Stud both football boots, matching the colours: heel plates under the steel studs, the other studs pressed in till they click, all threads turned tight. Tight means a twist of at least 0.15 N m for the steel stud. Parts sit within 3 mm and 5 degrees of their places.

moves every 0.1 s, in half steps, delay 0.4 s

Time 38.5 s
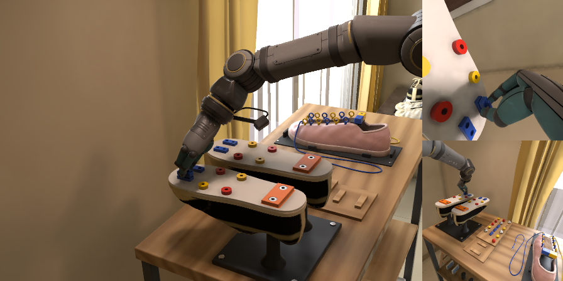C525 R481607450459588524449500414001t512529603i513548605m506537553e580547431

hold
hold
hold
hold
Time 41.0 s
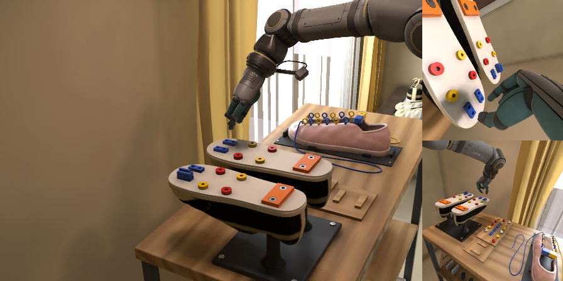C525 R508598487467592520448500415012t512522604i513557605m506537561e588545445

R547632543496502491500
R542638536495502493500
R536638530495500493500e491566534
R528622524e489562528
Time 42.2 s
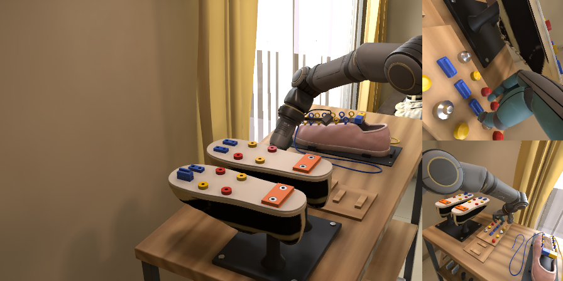C525 R529639510476596514447500415012t512522604i513557605m506537562e589566464

hold
R498500499
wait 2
R500508500500502500500
R500518500
R500524500
R500524500t501502500i500498500
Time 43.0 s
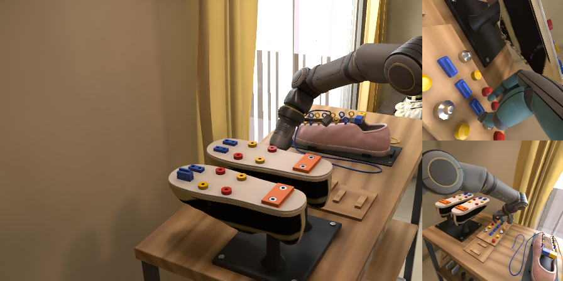C525 R528639510476596514447500415012t512522604i513557605m506537562e588566464

R500518500t501504500i500496500
R500512500
Rt500504500i500496500
Rt500503500i500496500
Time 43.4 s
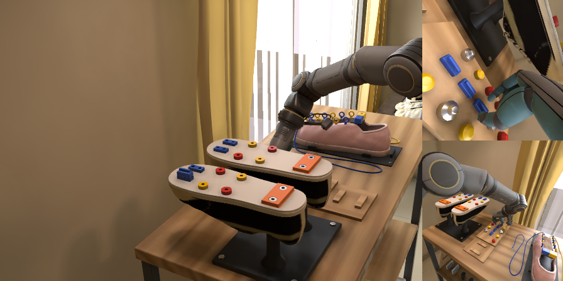C525 R528642510477596515446500416012t512522604i513557605m506537562e588567464

Rt500503500i500496500
Rt500503500i500495500
Rt500502499i500497499
Rt501508498i502492497m500500498
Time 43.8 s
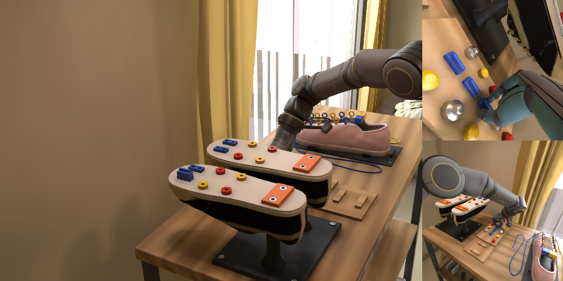C525 R528644510476596515446500416006t513526604i513553605m506537562e588568465

R502498501t501514495i502486494m500500497
R502494501t501516494
R500486500i502486495m500500497
R500474500m500500497
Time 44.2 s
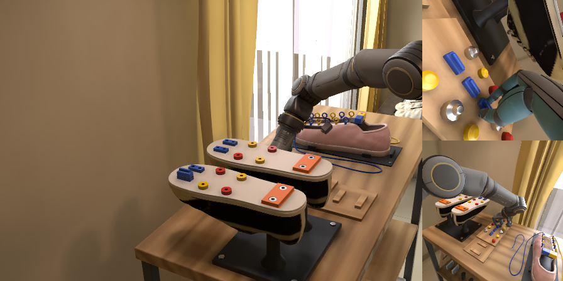C525 R528644510476596515446500416004t513527604i513550606m506537562e588568465

R495448497
R490418493t502514496i503485494m500500497
R481388485
R472370476
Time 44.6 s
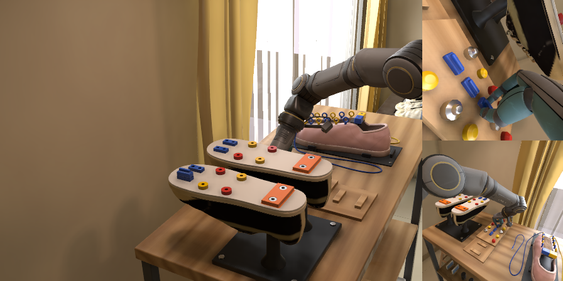C525 R528643510476596515446500416002t513529604i513550605m506537559e588568465

R465360472t502514495m500500498
R461356468
R455360460500498500500
R448372449m500501498
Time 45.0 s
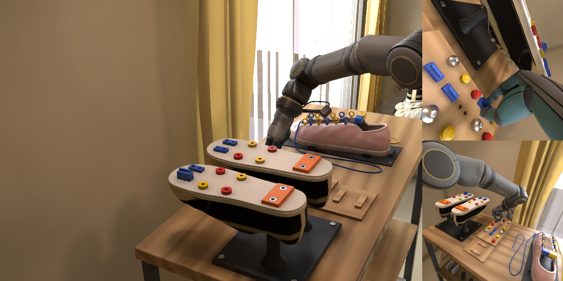C525 R527630508476596515446500416002t513529604i514550605m506537555e589563463

R435404427
R423440407e473480449
R413470390
R409490381
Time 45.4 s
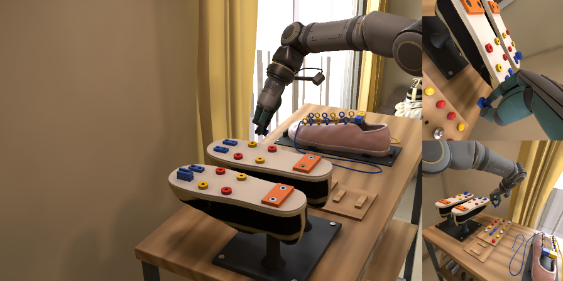C525 R520608503477596515446500416002t513529604i514550605m506537554e589555458

R408496379500498500500
R408502379
R408502379
R412506385
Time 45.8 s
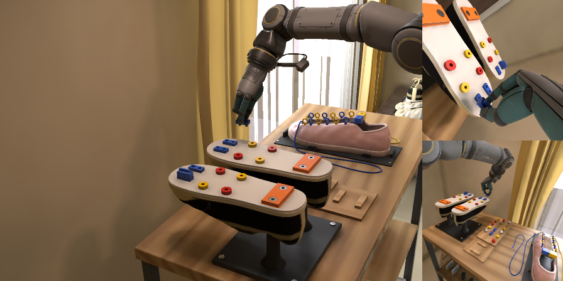C525 R508598489477596515447500415003t513529604i514550605m506538552e586552451

R429520408t503514495
R450534433
R473532465
R488520484
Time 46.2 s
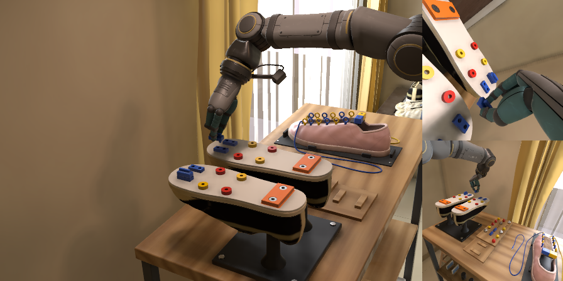C525 R494599470477596515447501415003t513529604i514550605m506538552e581552443

hold
hold
hold
hold
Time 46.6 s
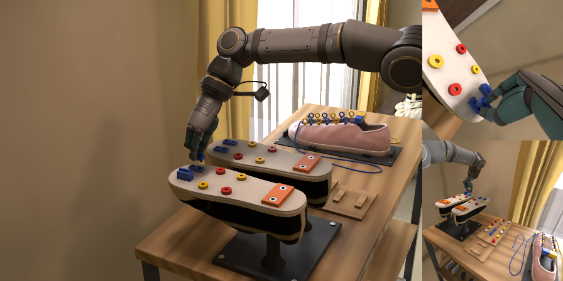C525 R486603459477596515447501415003t513529604i514550605m506538552e577555439

hold
hold
R503498504
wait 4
R500504500496504503500
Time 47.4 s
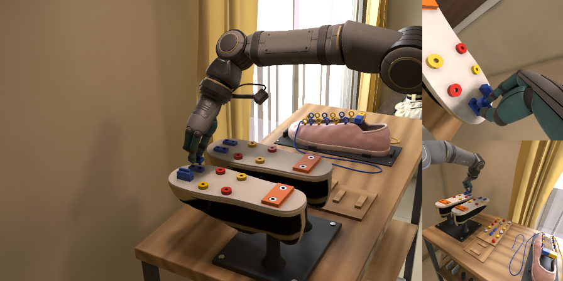C525 R486604459477596515448500415003t513529604i514550605m506538552e576556439

R500508500494506506500t503515495
R500510500494506506500
R502512501
R502510501
R502510501
hold
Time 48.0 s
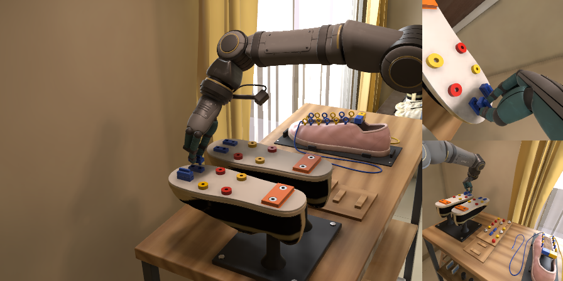C525 R486604459476596514446499416003t514529604i514550605m506538552e577555439

hold
hold
R502500501
hold
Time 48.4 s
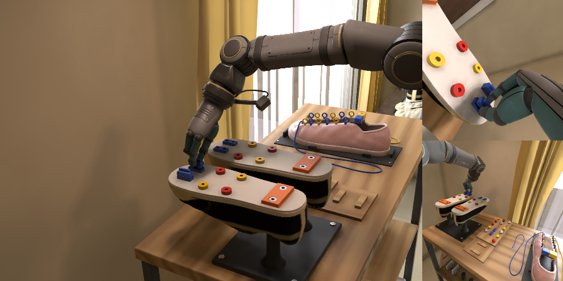C525 R486606459474596513445497417003t514529604i514550605m506538552e578554438

hold
R501502503t504525488i504475487m500499501
R501506503t506537477i508464475
R501512503t506540474i508462472
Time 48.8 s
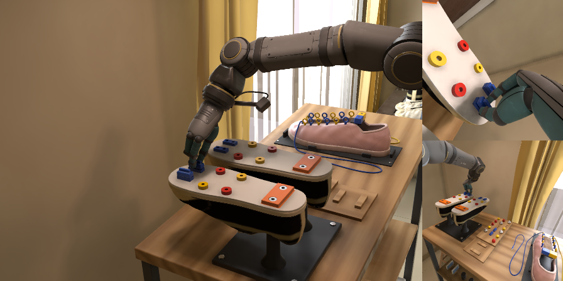C525 R486606459474596513445497416003t514529604i514550605m506538552e577554438

R499518502t506539473i510461471
R498524504t506539474
R498530504
R496534503m500501499
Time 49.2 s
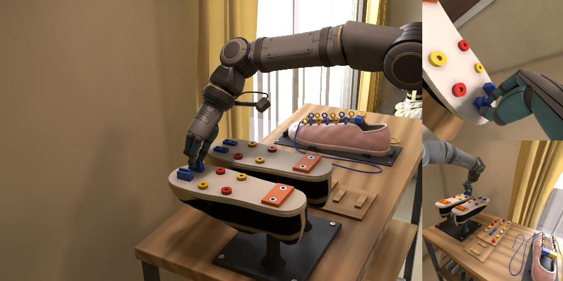C525 R486607459474596513445497416001t514530604i513549605m506538553e577554438

R495540504
hold
hold
hold
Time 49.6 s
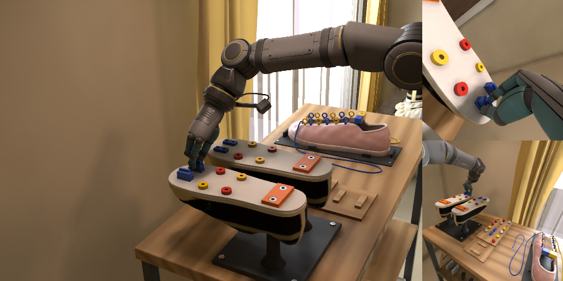C525 R486607459473596513445496416000t514531603i513550605m506537553e577554439

hold
R497516501t504529484i507467481
R498502499t501511496i502487496
R498498499t500499500i500501500
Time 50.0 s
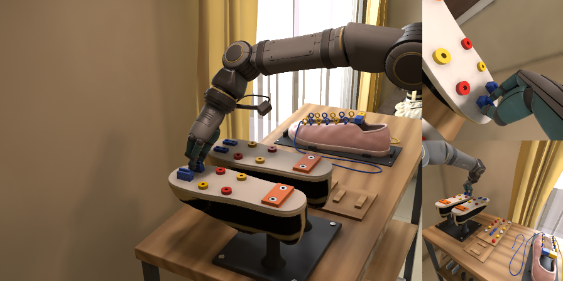C525 R486608459473595513445496416000t513532603i513551605m506538552e577555439

R498498499
R498494499t500499500i500502500
R500484500t500499500i500502500
R505460507t500495500i500505500m500500501
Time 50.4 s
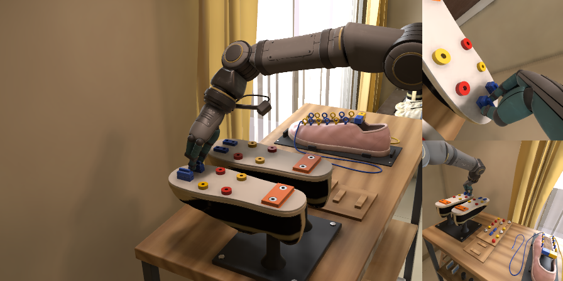C525 R486608459474596513445496416001t513531603i513551605m506538552e577555439

R517440518t500494500i500504500m500497503
R544444546t500494501i500502500m500498506e521472507
R568462572t500497501m499499507e531466514
R586480593m499501506e536466522
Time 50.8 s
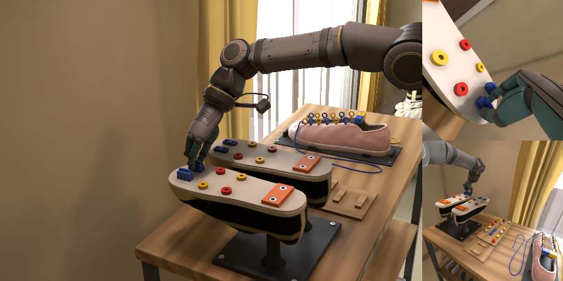C525 R486607459475596513445497417006t513528604i513554605m506538552e577554439

R596492601501500498500
R598496605m500500502
R599498603m500500502
R597498604
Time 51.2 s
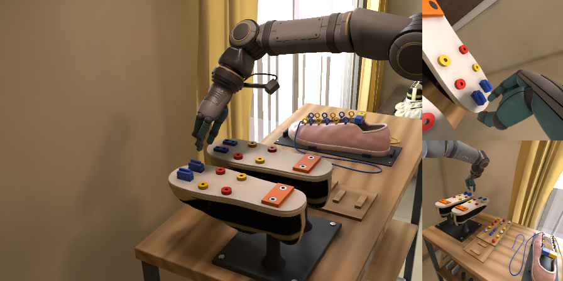C525 R492599466474596513445497416012t513522604i513557605m505536559e580551440

R598502602501498498500
R596518596
R593542586
R582574567502500496500
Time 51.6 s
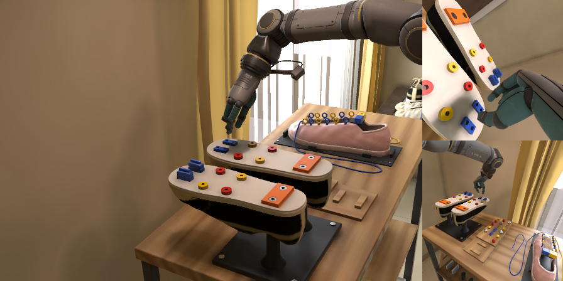C525 R507598482475596513445497416012t513522604i513557605m505536562e586546444

R570600547
R560618532e499520520
R555626525501498498500
R550628520
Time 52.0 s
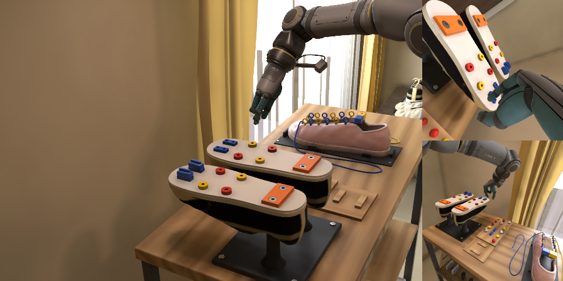C525 R522602497475596514446498416012t513522604i513557605m505537562e591546451

R545624517
R536610513501500498500
R523590508
R512558504
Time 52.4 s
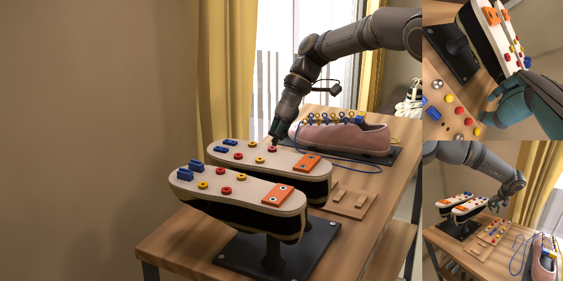C525 R531620502476596514446499416012t513522604i513557605m505537562e592549455

hold
hold
R500502500
hold
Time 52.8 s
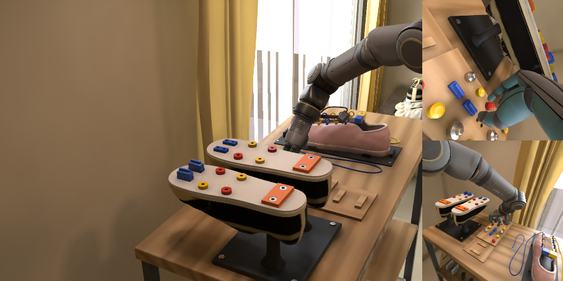C525 R537636504477596514446499416012t513522604i513557605m505537562e591555459

hold
R500508500
R500518500
R500524500
R499524502t500503500i500497500
R501518503t500505500i500495500
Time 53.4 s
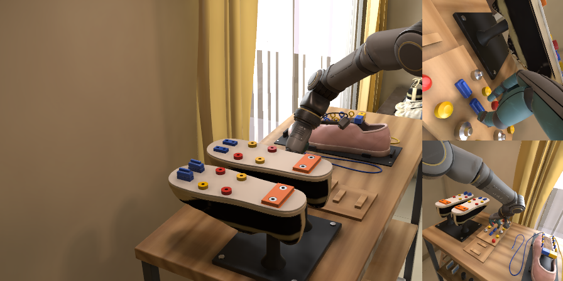C525 R537639504477596515446500416012t513522604i513557605m505537562e591556460

R501512503i500495500
R502506501t500505500i500495500
Rt500504500i500495500
Rt500504500
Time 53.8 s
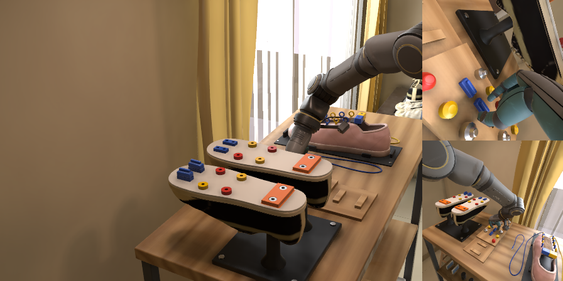C525 R537642504477596514446500416011t513522604i513557605m505537562e591558461

Rt501503499i501495499
Rt501510497i502490496m500500498
R500500500t502515494i503484493m500500497
R500498500t502516494
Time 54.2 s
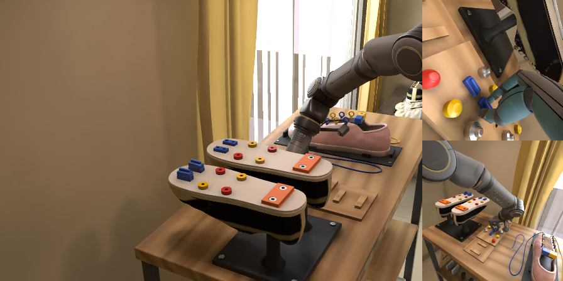C525 R537644505477596515446500416004t513527605i513552606m505537562e590559461

R500494500t502517494i503484494m500500497
R500486500m500500497
R500474500i502484494
R496452498m500500497
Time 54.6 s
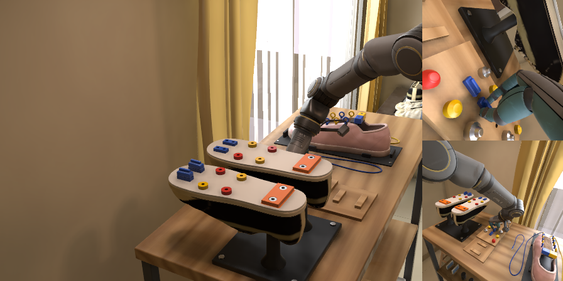C525 R537644504477596515446500416002t513528604i513550605m505537560e590559461

R490426497
R478402490e502462471
R466384487500498500500m500500498
R458376482
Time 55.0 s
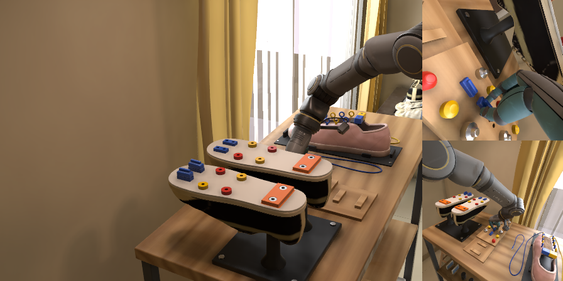C525 R537641504477596514446500416001t513529604i515550606m505537557e591558461

R453372482
R452372479m500501498
R447376476
R434392463
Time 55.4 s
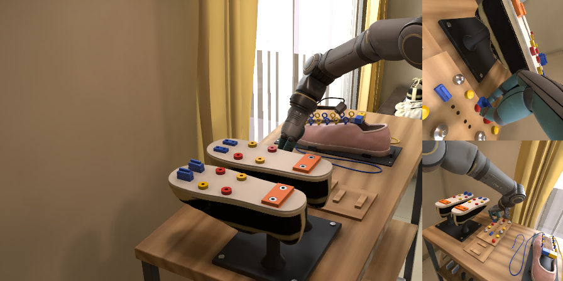C525 R534627503477596515446500416002t513529604i513550605m505537555e591552457

R420416451500498500500
R406448434
R398474423
R394494419
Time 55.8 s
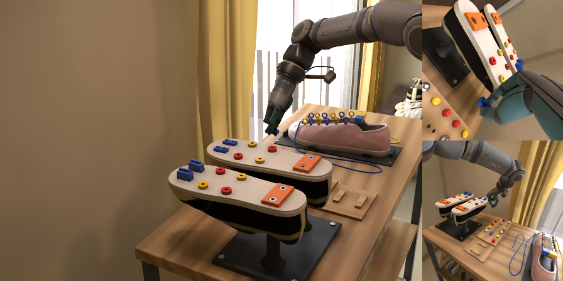C525 R526607500477596515447500415002t513529604i513550605m505538553e592548454

R397504420
R420522437
R446534457
R471532478
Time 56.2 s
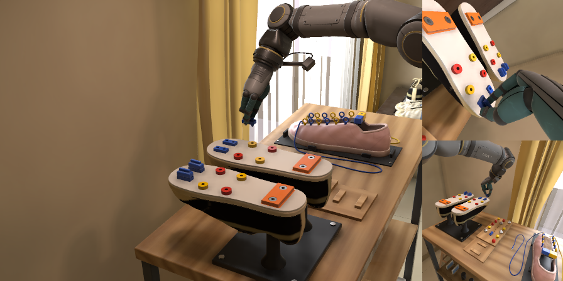C525 R512598490477596515448501415002t513529604i513550605m505538553e588549451

hold
hold
hold
R502500501
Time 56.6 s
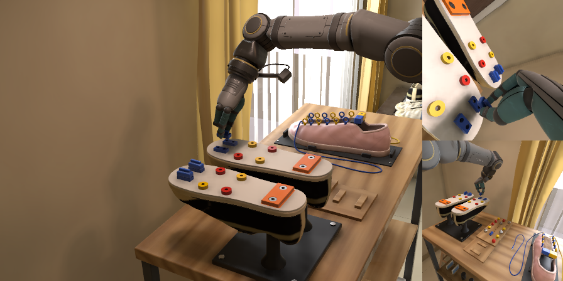C525 R499602480477596515448501415002t513529604i513550605m505538553e582554448

hold
R502502501499500502500
R502506501495500504500
R502508501
R502510501
R502512501e496502495
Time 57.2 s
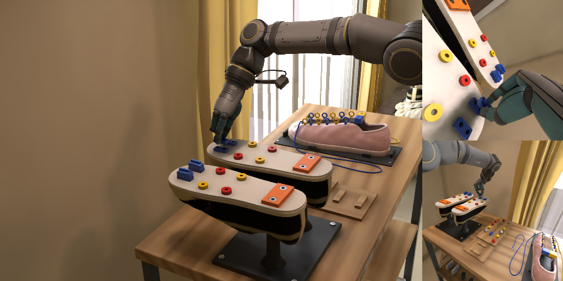C525 R498604479477596514448500415002t513529604i513550605m505538553e581555448

R500512500
R500510500
hold
hold
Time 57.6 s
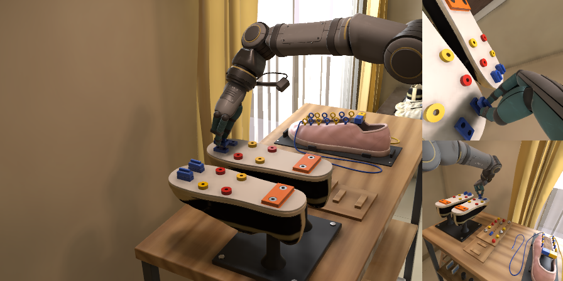C525 R498605479475596513448498415002t513529604i513550605m505538553e582555448

hold
hold
hold
hold
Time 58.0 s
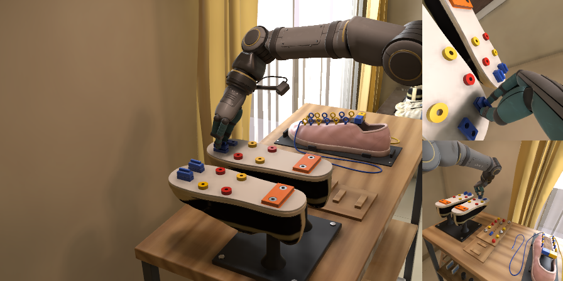C525 R498606479475596513448498415002t513529604i513550605m505538553e581556447

R500500500
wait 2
R500504500t504526488i506473486m500500501
R500508500t506538476i509462474
R499514502t507541473i510460470
R499520502t507541472
R498526504t507540473m500500499
R498530504
R498536504498500499500i510459469
R495540504
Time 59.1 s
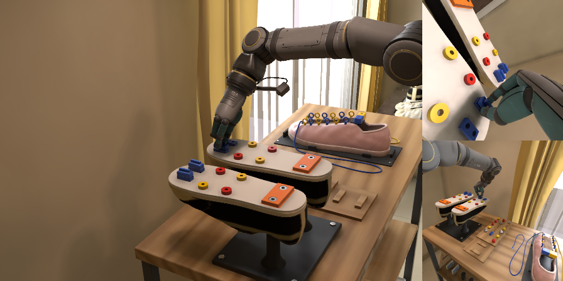C525 R498607479475596513448497415001t512530604i513550605m505538553e581556447

hold
hold
hold
R496516500t506531483i507466480
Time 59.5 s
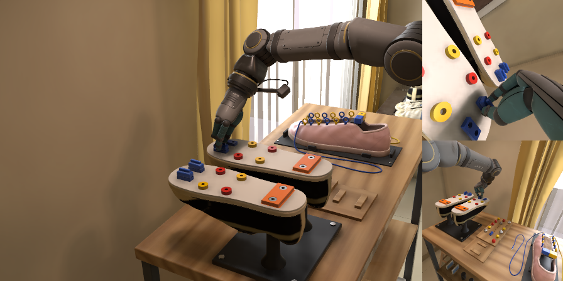C525 R498608479473596512448497415000t511532603i513551605m505538552e581556448

R498504499t502511496i502487496
R499500497t500499500i500501500
R498500499i500502500
R498494499t500499500i500502500
R500484500i500502500
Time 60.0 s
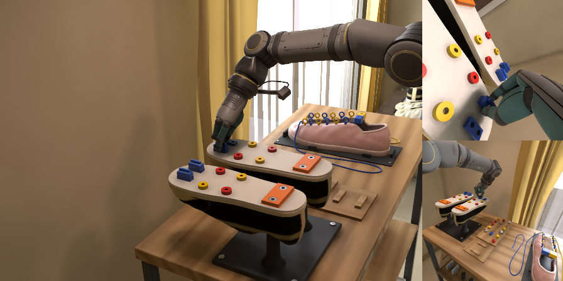C525 R498608479473596512448496415000t511532603i513551605m505538552e581556448

R509460505t501494500i500505500m500500501
R523438512t501494500i500504500m500500502
R557440533502500501500t502494500i500502500m500499506
R588458551t502497501
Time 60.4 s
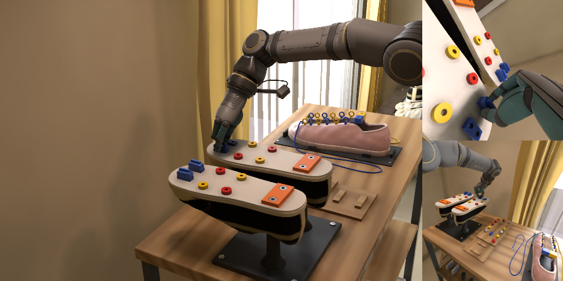C525 R498608479475596512448497415004t510528604i513553605m505538552e581556448

R615480566
R626494569503500499500m500500502e551448502
R625514567503500499500m500500502
R620538559503502499500
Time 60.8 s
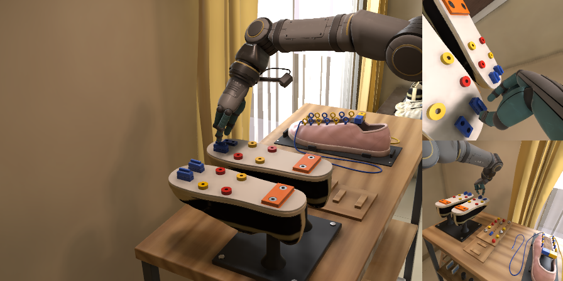C525 R501601480474596512448497415012t512523604i513557605m505538555e583553448

R607570546503502499500m500500502
R592598531m500500502
R578616519503500499500
R569626514503500499500m500500502
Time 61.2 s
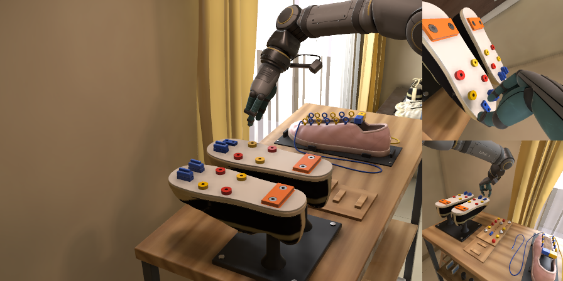C525 R519599491474596514448498415012t513521605i513557605m505537559e591544448

R566630512
R560626511502500501500e494528528
R545614508
R529594504
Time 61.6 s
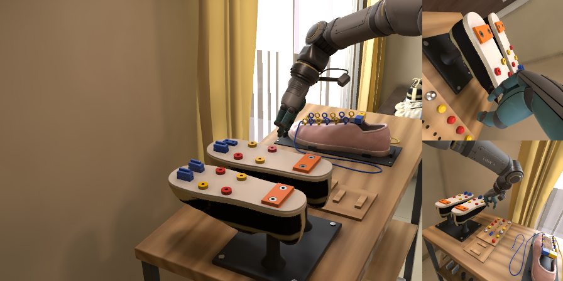C525 R534612497474595515447499415012t513522605i513557605m505537561e596542450

R515562501
hold
hold
hold
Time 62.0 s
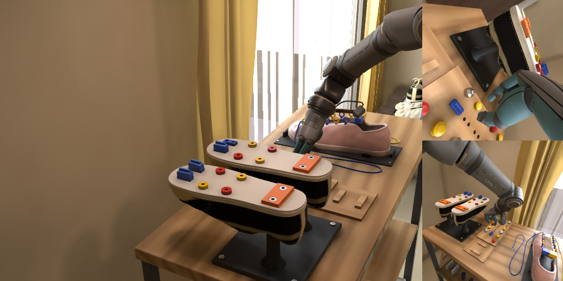C525 R544631499473595516447499415012t513522605i513557605m505536562e595546455

hold
R499508502500502496500
R497516501497502494500
R497524501
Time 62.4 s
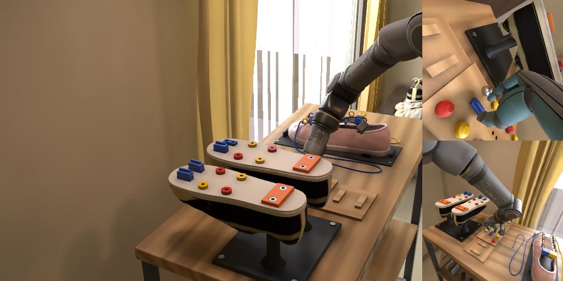C525 R546639499473595516447499415012t513522605i513557605m505536562e594548457

R497524501497500496500t500504500i500497500
R500520500t500506500i500495500
Ri500495500
Rt500505500i500495500
Rt500505500i501494500
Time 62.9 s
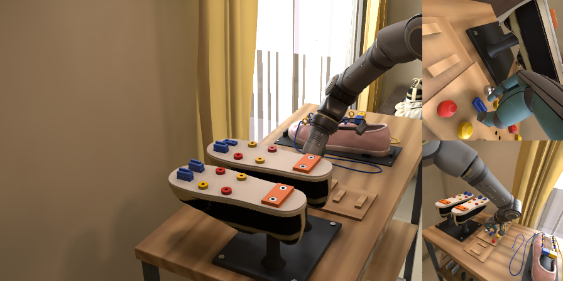C525 R546641499476596515446500416012t513522605i513557605m505536562e593550457

Rt500501500i500498500
Rt500507498i501493498m500500499
Rt501513495i502487495m500500497
Rt502517493i503484493
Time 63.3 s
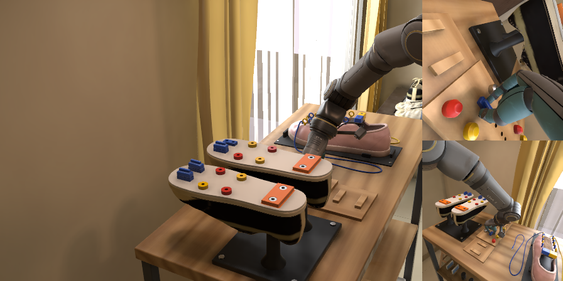C525 R545644499477596515446500416005t513527605i513552606m505537562e593551458

R500498500m500500497
R500494500t502518494i503484494m500500497
R500486500
R500474500t502517494m500500497
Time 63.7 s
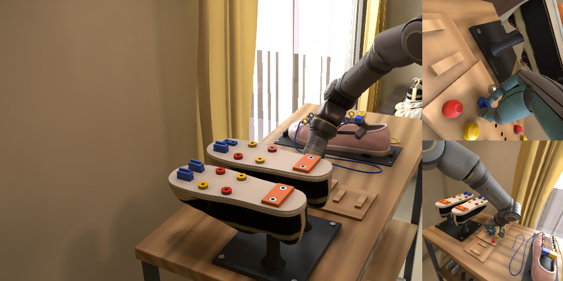C525 R546644499477596515446500416002t513528605i513550606m505537561e593551458

R496448500i501482493
R485420499
R469394495t503515494m500500498
R452378493500498500500
